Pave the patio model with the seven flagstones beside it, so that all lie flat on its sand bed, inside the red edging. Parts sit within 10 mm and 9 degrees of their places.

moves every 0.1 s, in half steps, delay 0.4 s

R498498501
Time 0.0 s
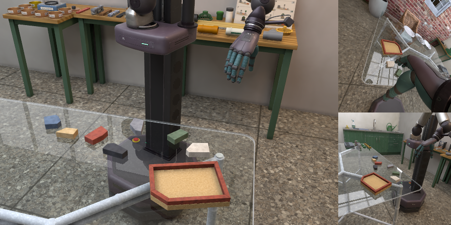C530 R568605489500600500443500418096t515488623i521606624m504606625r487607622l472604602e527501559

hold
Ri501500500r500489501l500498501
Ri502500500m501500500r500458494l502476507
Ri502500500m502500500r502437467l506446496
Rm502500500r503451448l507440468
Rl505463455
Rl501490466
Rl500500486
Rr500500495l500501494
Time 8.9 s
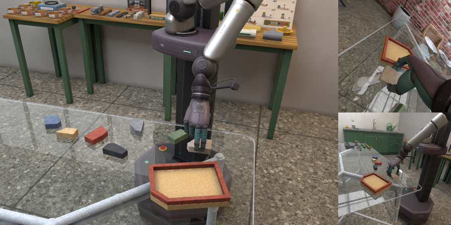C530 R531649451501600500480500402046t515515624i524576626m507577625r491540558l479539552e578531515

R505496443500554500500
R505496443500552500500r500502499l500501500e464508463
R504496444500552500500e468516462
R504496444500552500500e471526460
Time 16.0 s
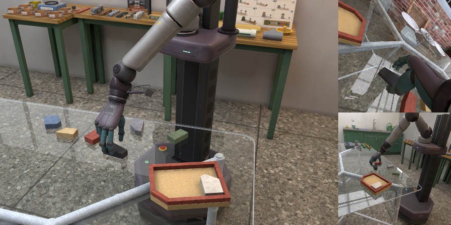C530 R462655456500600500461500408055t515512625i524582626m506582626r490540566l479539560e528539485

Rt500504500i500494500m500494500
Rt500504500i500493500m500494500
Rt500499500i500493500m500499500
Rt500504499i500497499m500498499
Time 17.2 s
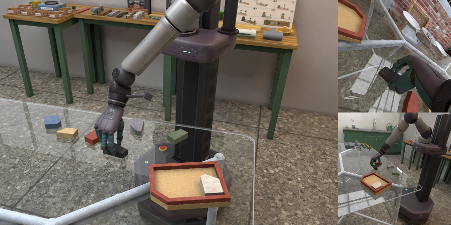C530 R461658456500600500462500408033t515521624i524568626m507569625r490540563l479539557e527542484

R561446449500528500500r499501497l500501498e557436534
R579446432500538500500
R593454419500544500500
R602466413500550500500r500501499l500501499
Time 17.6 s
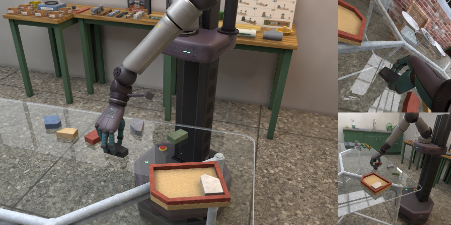C530 R462656455500600500460500408032t515521624i524568626m506568626r491540560l479540554e528539485

R604480410500550500500
R606488409500552500500
R608494408500552500500r500501499l500500499
R608494408500552500500
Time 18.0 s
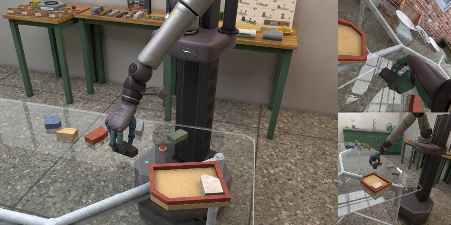C530 R473649445500600500445500417032t515521624i524567626m506568626r490541557l479541552e537529491

R607496411500550500500e520540487
R604496414500550500500e518552481
R594496426500544500500
R581496436500538500500
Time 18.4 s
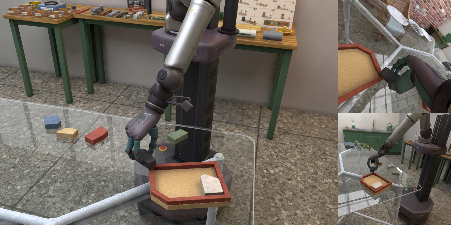C530 R489647430500600500424500435032t515521624i524567626m506568626r490542557l478542551e541525494

R559496454500528500500
R538498472500518500500
R518498487
R508496494
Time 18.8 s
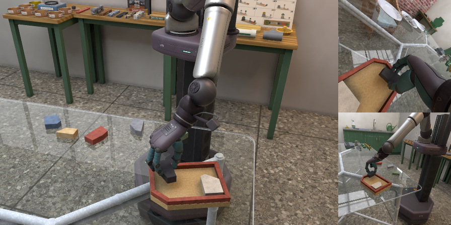C530 R505647416500600499410500457032t515521624i524567626m506568626r490542556l478542551e544532492

R502496499
Rt500519496r500501500
hold
hold
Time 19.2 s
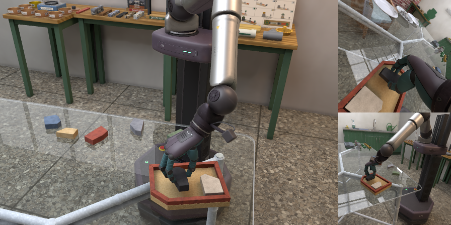C530 R513647410500600500405500469032t515521624i524567626m506568626r490542556l478542551e546538490

hold
R498498501500504500500
R498500501500510500500
R497502499
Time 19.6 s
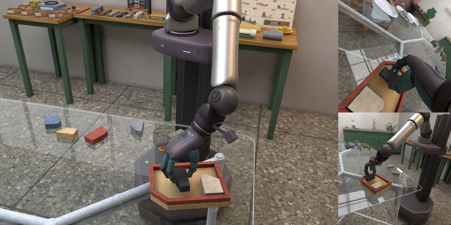C530 R513647410500600500405500470032t515521624i524567626m506569626r490543556l478542551e546539490

R497504499500508500500
R498506501
R499512503
R501516502500502500500
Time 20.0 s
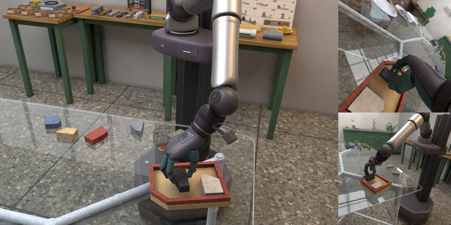C530 R513647409500600500404500472032t515521624i524567626m506569626r490543556l478542551e546539489

R501518502
R500518500
R500516500
R500512500
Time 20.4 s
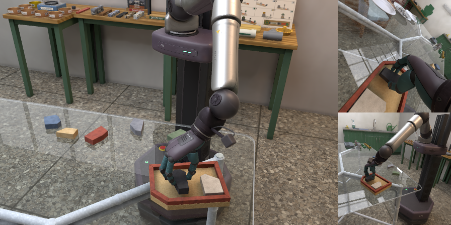C530 R513649409500600500403500475032t515521624i524567626m506569626r490543556l478542551e546541489

R500508500
R500504500
hold
hold
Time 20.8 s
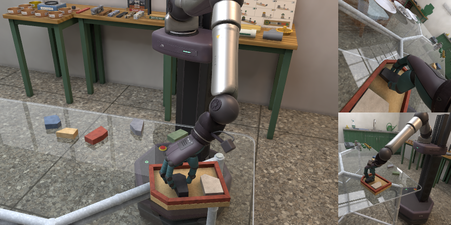C530 R513652409500600500403500475032t515521624i524567626m506569626r490543556l478542551e546544488

hold
hold
R499502503t501509498i499496499m500495498
Rt500501500i500499500m500499500
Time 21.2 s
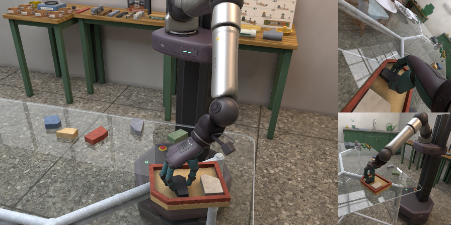C530 R513653408500600500403500475032t515521624i524567626m506569626r490543556l478542551e546546487

Rt500498500i500502500m500502500
R499498503t500497500i500505500m500505500
R499492503t500491500i500513500m500512500r500499502l500499501
R499482503t500480499i500523499m500522499r500500504l501497503
R500472504t500482500i500521500m500520500r500499504l501498505
R501468508500498500500t500490500i500512500r500497504
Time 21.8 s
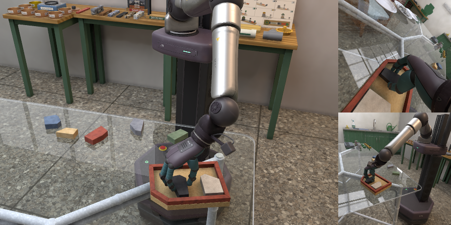C530 R513653408500600500403500475035t515519625i524568626m506569626r490543556l478542551e546546487

R501472522500496500500m500504500r500497504l500500502
R500480539500492500500r500499505l500500502
R500488570500486500500
R499494597500480500500l500500502
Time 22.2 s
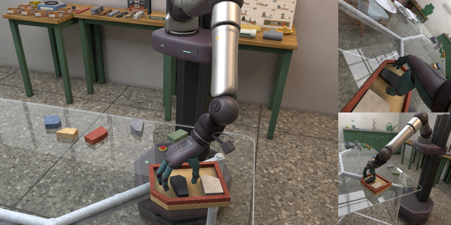C530 R513652408500600500403500475073t514502624i524590626m506590625r490542560l479539554e545544488

R501496622500476500500
R500498638500474500500l501500502
R501498646500472500500
R501498650500472500500
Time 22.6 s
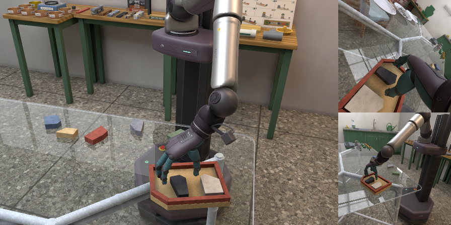C530 R513648413500600500404500472079t514500625i524594626m506594625r490540565l478539557e547538490

R499498651502472499500
R499500651502472499500
R499508651502470499500
R499516647500472500500
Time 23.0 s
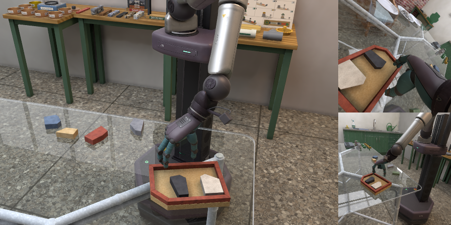C530 R513648432500600500409500459079t514500625i524594626m506594625r490540566l479539559e556528499

R499522632500474500500
R499526612500478500500e602588568
R499526581500484500500
R498524555500490500500
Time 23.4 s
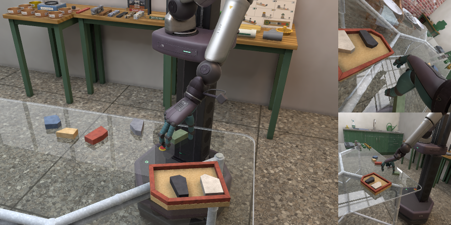C530 R514648455500600500417500445079t514500625i524594626m506594625r490540566l479539559e569525511

R499516531
R498510516
hold
R499502503
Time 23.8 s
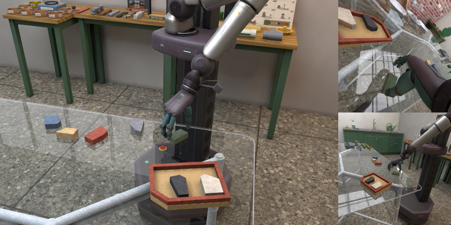C530 R514652474500600500424500435079t514500625i524594626m506594625r490540566l479539559e586537522

hold
hold
hold
R500506500t501503500i500497500m500495500
